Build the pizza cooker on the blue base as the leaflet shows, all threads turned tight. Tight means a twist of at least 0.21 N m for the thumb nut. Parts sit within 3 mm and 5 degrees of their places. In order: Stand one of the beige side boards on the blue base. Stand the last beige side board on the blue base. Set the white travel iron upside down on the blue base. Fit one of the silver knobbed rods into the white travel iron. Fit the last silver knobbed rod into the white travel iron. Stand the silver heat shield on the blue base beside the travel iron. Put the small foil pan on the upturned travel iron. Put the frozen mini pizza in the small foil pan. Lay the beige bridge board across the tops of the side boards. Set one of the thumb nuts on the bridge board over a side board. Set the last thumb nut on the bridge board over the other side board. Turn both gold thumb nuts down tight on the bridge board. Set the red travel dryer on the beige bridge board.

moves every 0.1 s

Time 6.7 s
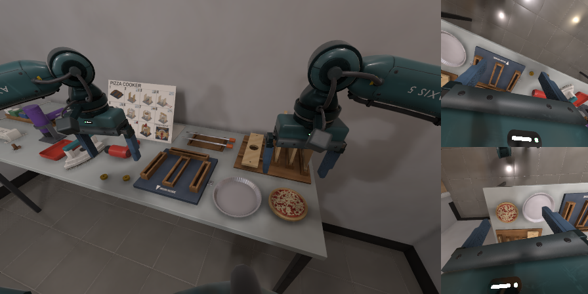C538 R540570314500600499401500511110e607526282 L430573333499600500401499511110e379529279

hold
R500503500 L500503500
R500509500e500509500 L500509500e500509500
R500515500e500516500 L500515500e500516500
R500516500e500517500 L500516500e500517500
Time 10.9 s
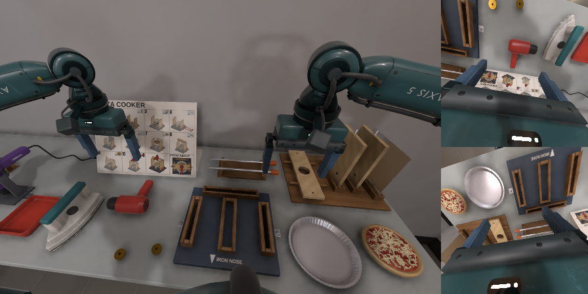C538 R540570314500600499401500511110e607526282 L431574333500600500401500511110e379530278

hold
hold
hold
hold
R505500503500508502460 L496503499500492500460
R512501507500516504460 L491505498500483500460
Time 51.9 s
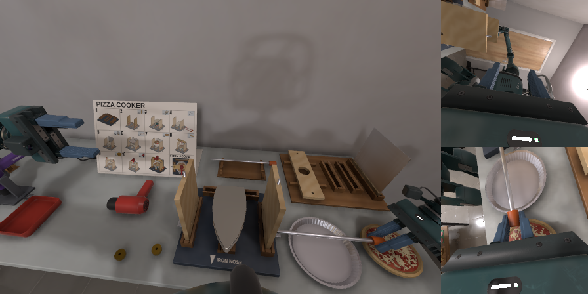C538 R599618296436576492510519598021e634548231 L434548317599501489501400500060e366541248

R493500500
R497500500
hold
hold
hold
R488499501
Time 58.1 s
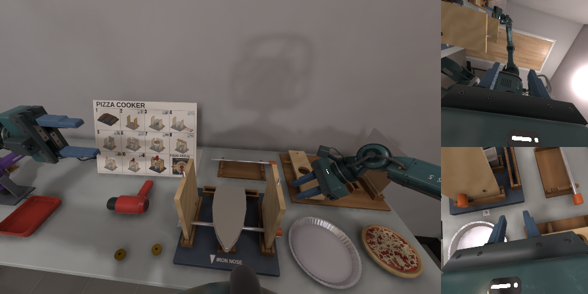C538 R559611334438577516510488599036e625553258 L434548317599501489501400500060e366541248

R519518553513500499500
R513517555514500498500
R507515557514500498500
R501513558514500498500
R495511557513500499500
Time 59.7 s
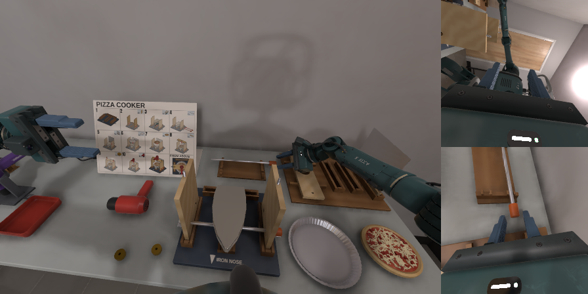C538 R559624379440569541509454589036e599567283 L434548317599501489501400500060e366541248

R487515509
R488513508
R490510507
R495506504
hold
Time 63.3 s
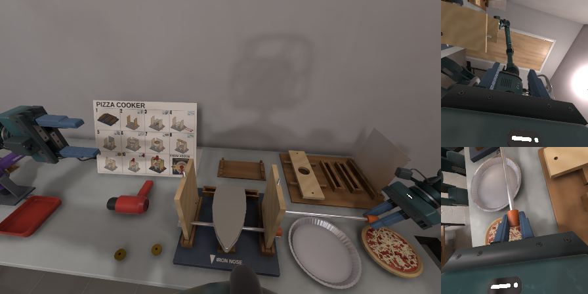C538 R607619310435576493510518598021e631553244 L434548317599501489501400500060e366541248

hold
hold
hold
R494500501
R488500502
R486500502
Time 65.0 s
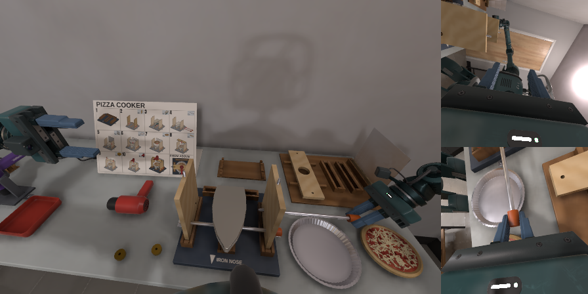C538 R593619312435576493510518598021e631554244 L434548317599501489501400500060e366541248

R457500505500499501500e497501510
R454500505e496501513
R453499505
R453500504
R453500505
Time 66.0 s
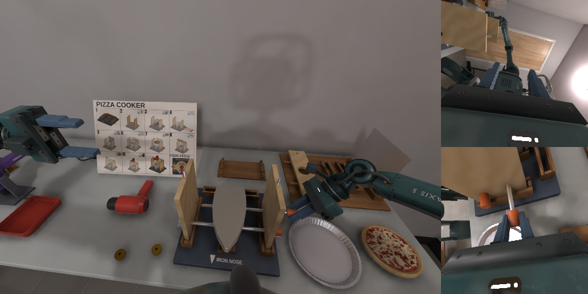C538 R550619317435575492509518598021e624558259 L434548317599501489501400500060e366541248

hold
R500499500
hold
R499499500
R496500500
R492499500501501499500
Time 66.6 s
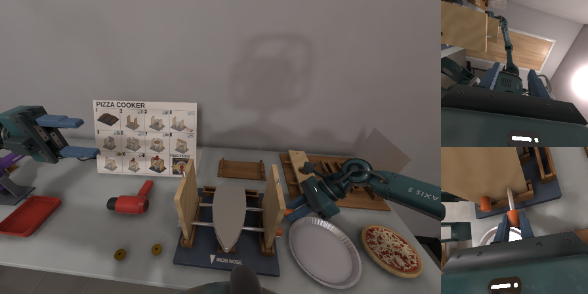C538 R549619317435575492509519598021e623559260 L434548317599501489501400500060e366541248

R491499500
R491499501
R492500501
R493500501
R495500500
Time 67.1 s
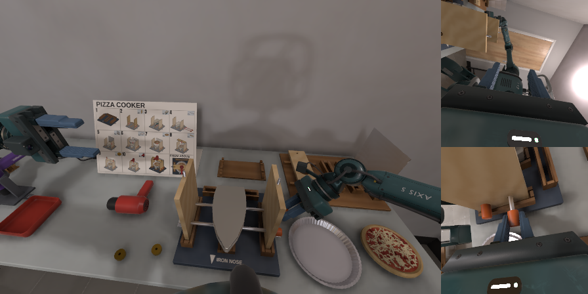C538 R544619317435576493510518598021e622559261 L434548317599501489501400500060e366541248

R498500500
hold
hold
R494500501
R487500501499500501500e495499509
R483500502
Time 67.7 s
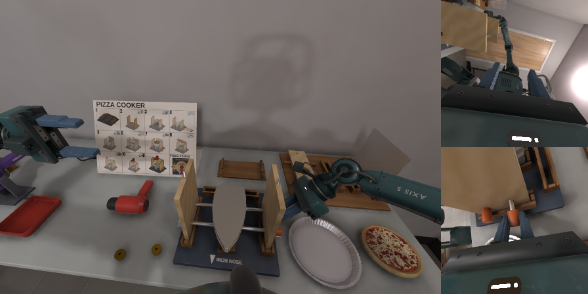C538 R542619317435576492510518598021e621559263 L434548317599501489501400500060e366541248

R485499502
R491500501
R496500500
hold
hold
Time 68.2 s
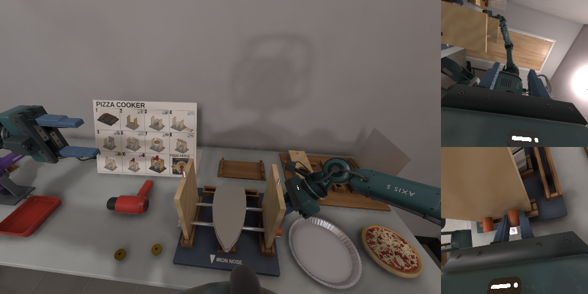C538 R537619318435575492510519598021e619559266 L434548317599501489501400500060e366541248

R500500500500500500515
hold
hold
hold
R504496500
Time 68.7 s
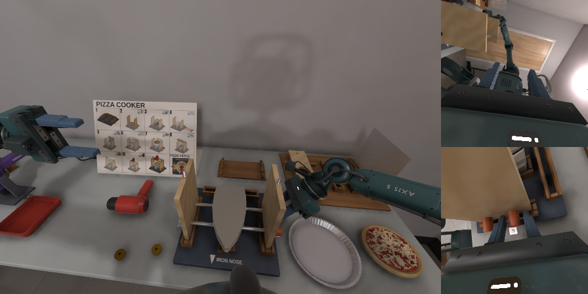C538 R537619318435575492510519598036e619559266 L434548317599501489501400500060e366541248

R511489500
R521480502500502500500
R532473505499506499500
R541473509499512497500
R546477514499519496500
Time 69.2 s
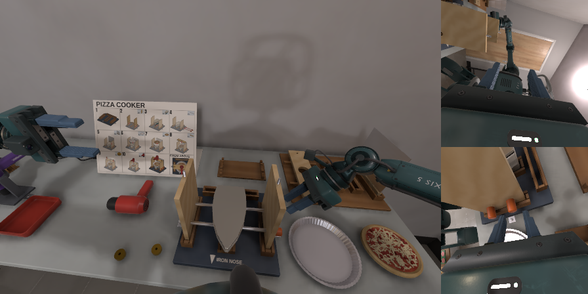C538 R550609320436577497519519596036e625554259 L434548317599501489501400500060e366541248

R549479517498523495494
R550480518498524494500
R550479518498524494500
R550478517499523494500
R550478516499523495500
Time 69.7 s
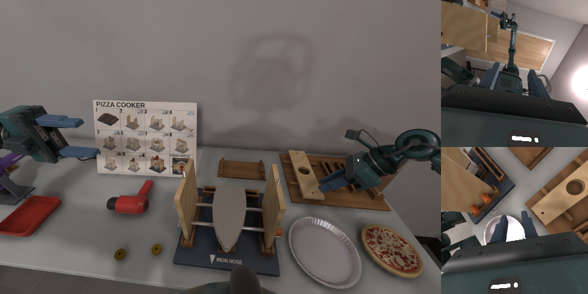C538 R576598329448583520558518579030e631547248 L434548317599501489501400500060e366541248

R550477516498523495500
R549477516498523495500e503488493
R549477516498523494500
R551478516499524494500
R551480516499524494500
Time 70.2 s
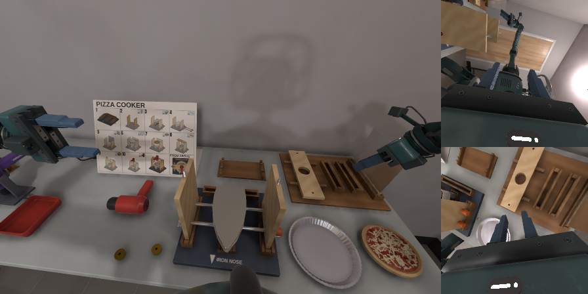C538 R602586337468588536587513548030e632541244 L434548317599501489501400500060e366541248

R553482516498524494500
R553485516498524494500
R554488516498524494500
R554490515499524494500
R548493513499521495500
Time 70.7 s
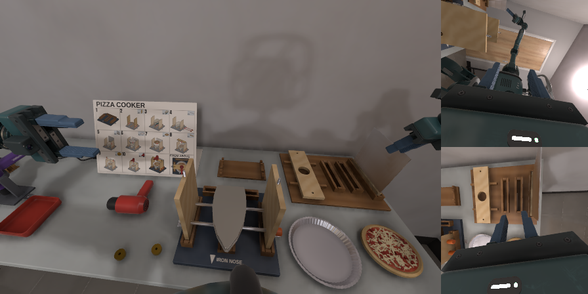C538 R630578345494591541600504506030e631539248 L434548317599501489501400500060e366541248

R536496510499516496500
R522499507499510497500
R510500503
hold
R500500500501500500500
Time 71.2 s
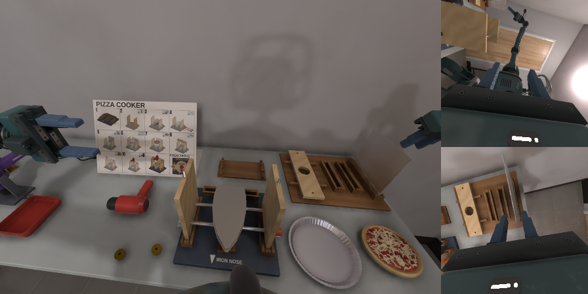C538 R641577348504592540599500490030e629538252 L434548317599501489501400500060e366541248

Re501497498
Le500500501
Re500498500
hold
R500503502
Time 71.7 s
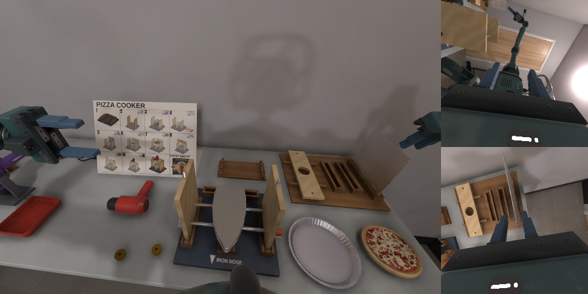C538 R641578348504591541599500490030e629538252 L434549317599501489501400500060e366541248

R501514505
R501524511
R501532515
R501532515
R502527512
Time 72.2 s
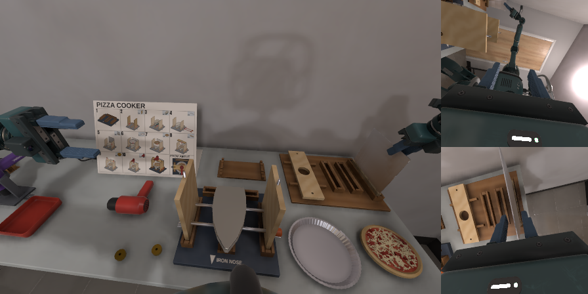C538 R641590353504591541599500490030e627542257 L434549317599501489501400500060e366541248

R501517508
R500508503
hold
hold
R501500500500500500470
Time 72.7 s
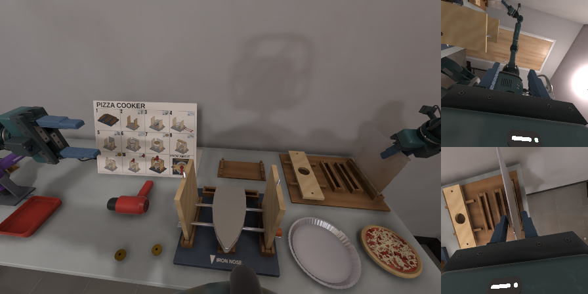C538 R641595355504591541599500490030e626543259 L434549317599501489501400500060e366541248

hold
hold
hold
hold
hold
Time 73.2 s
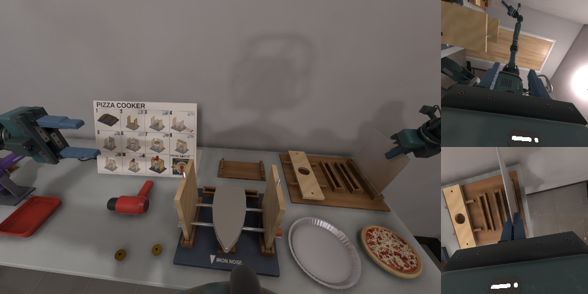C538 R642595355504591541599500490002e626543259 L434549317599501489501400500060e366541248

hold
hold
R500489500
R498477500
R492463500500497500500
R482458499500493500500
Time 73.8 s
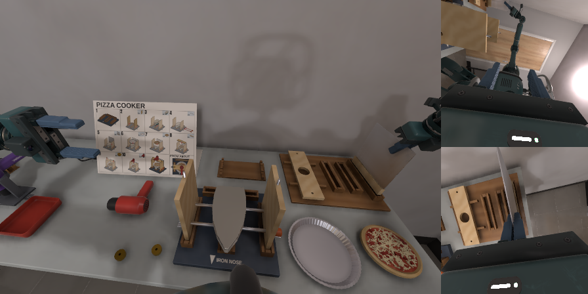C538 R640587355504592540600500491002e626541259 L434549317599501489501400500060e366541248

R468459498501488500500
R456465496501483500500
R449471495500480500500
R447473495500480500500e499490500
R445479495500480500500e498491502
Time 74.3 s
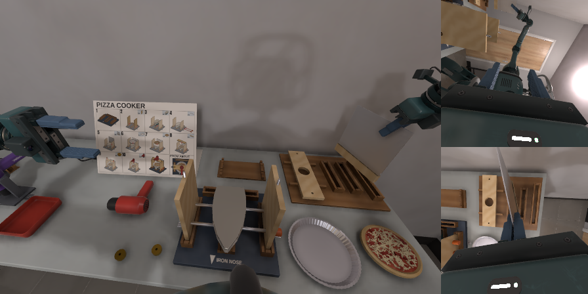C538 R618569354492592539598500520002e626535259 L434549317599501489501400500060e366541248

R445484495500480501500
R443491495500479501500
R442496494500480500500
R441501494500480500500
R441503494500480501500
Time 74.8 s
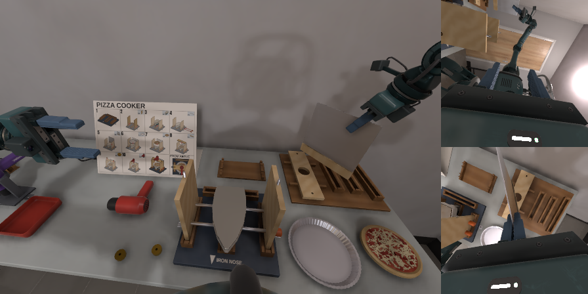C538 R589565351478592534584500554002e624534263 L434549317599501489501400500060e366541248

R440506494500480501500
R441507494500480501500e488498517
R441508494501480500500e486499519
R442509493501480500500 L500500500
R442511493500480501500
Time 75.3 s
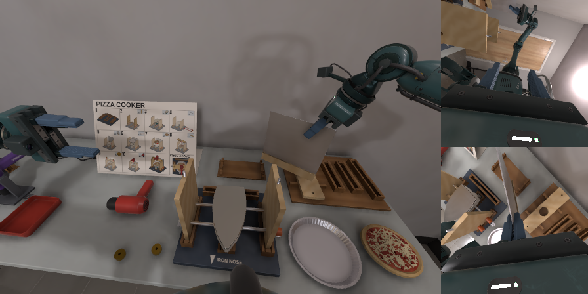C538 R558569347467591524559500580002e617534273 L434548317599501489501400500060e366541248

R444514493499481501500
R444516494500481500500
R445518493501480500500
R447519493500480501500
R450520494500481501500
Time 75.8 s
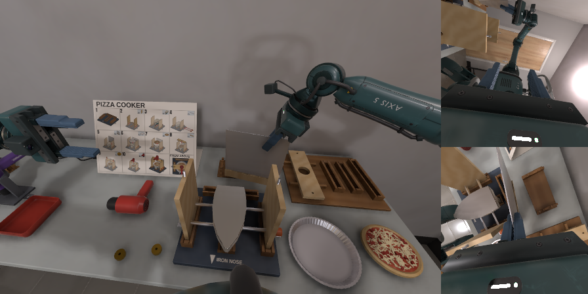C538 R529577344460591510527501596002e604539286 L434548317599501489501400500060e366541248

R459517495500485500500
R471513496500489500500
R485506498500494501500
hold
hold
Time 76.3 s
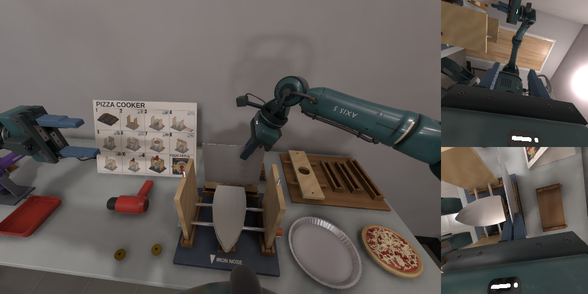C538 R516583342459591503510501599002e595542292 L434548317599501489501400500060e366541248

hold
R501503499
R501507499501500500500
R501510499
R500509500
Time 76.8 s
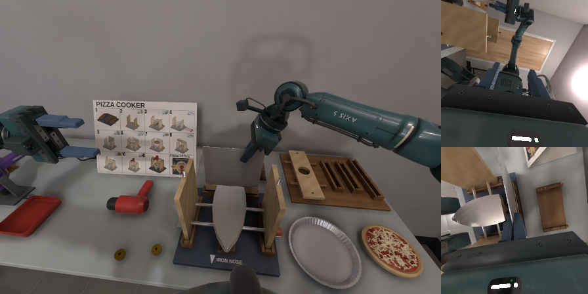C538 R516586342459591504510500599002e596543291 L434548317599501489501400500060e366541248

R500509500
R500510500e500502500
R501513500e500502500
R501512500
R501507500
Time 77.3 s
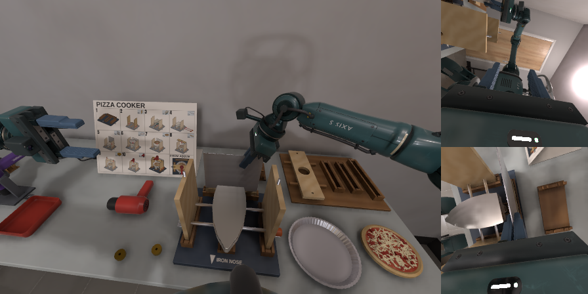C538 R516592342458591504510500599002e596545291 L434548317599501489501400500060e366541248

hold
hold
R501500500500500500518
hold
hold
hold
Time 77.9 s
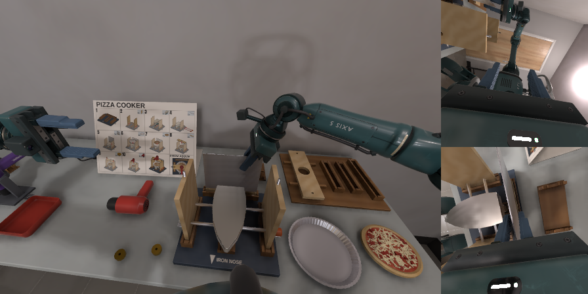C538 R516592342458591504510500599020e596546291 L434548317599501489501400500060e366541248

hold
hold
R500496500
R500489500
R499478500
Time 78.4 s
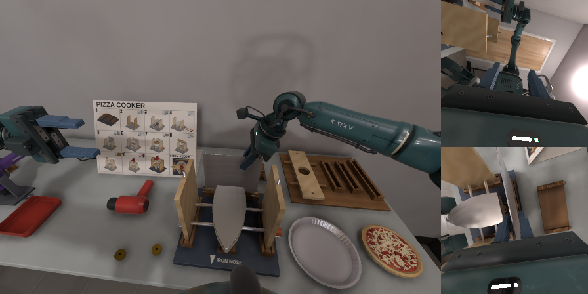C538 R516590342458591504510500599020e596545291 L434548317599501489501400500060e366541248

R499468500
R500461500
R500458500
R500463500
R500473500
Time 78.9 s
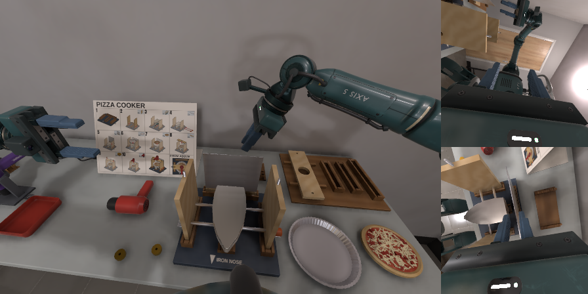C538 R516572342458591504510500599020e595536292 L434548317599501489501400500060e366541248

R500484500
R500493500
hold
hold
hold
hold
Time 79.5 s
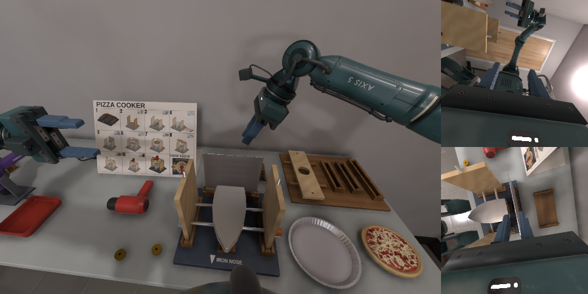C538 R516567342458591504510500599020e594534292 L434548317599501489501400500060e366541248

B499500500
B491500500
B478501500
B462501501
B449502501
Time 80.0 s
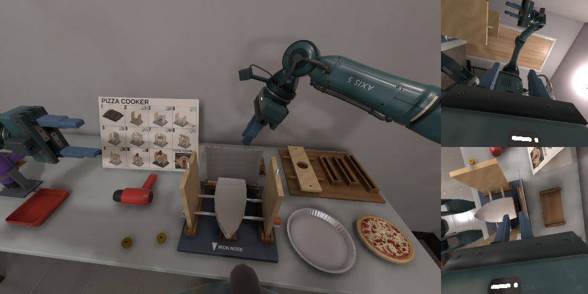C538 R516568342458591504510501599020e595534294 L434549317599501489501400500060e367541251

B442502501
B441502501
B445502501
B454502500
B469501500
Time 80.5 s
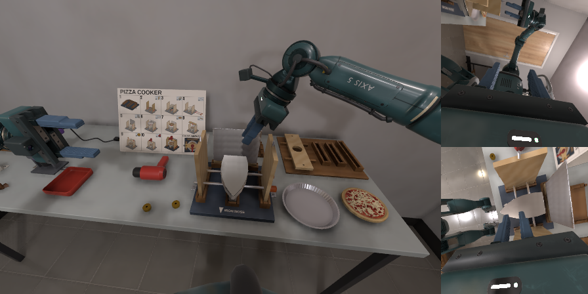C538 R516567342458591504510500599020e595534294 L434548317599501489501400500060e367541251

B486501500
hold
hold
hold
hold
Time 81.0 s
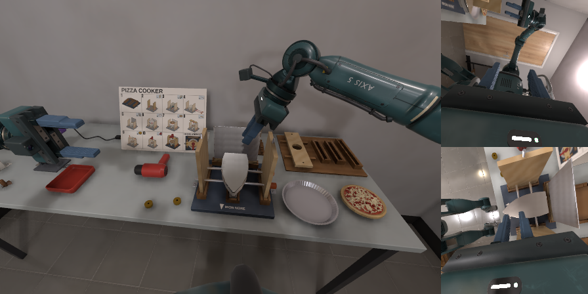C538 R516567342458591504510500599020e594534292 L434548317599501489501400500060e366541248

hold
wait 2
R499500499500500501500
R497500498499499503500
R495501496498498506500
R494501493497497509500e505506498
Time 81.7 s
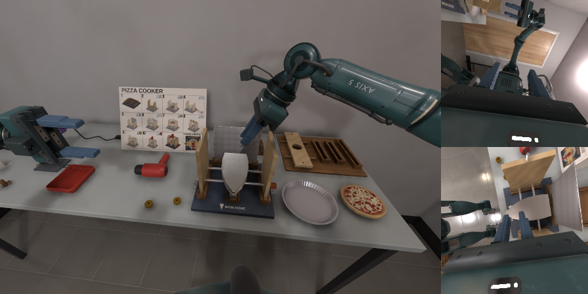C538 R515568341453588502508503600020e595535291 L434548317599501489501400500060e366541248

R492500491496496511500e506505497
R489498490495496514500e507505496
R488496490495497517500e508510496
R488493490495497520500e512513494
R489490491495498522500e513512492
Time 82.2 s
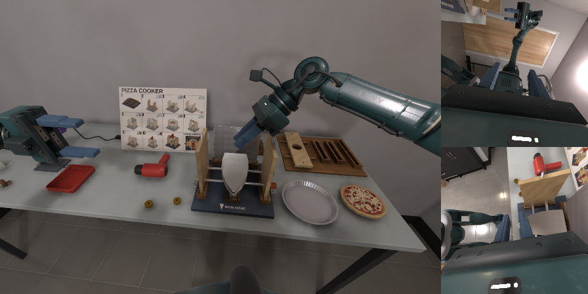C538 R509566336430571491500512599020e599540289 L434548317599501489501400500060e366541248

R490487493494500524500e514513490
R492483496494502526500e514516489
R496480500494505528500e515519487
R502479505495508529500e516516486
R508479511494511528500e516518484
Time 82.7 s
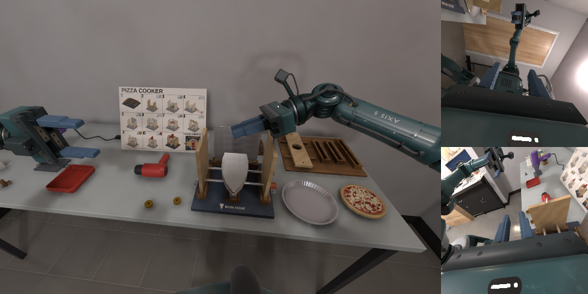C538 R507556336404529494500522598020e607547283 L434548317599501489501400500060e366540248

R514479518493515527500e516516483
R522482524492519526500e516516481
R530489530491522524500e516515480
R538496535490525522500e516515478
R545505536487527519500e515515477
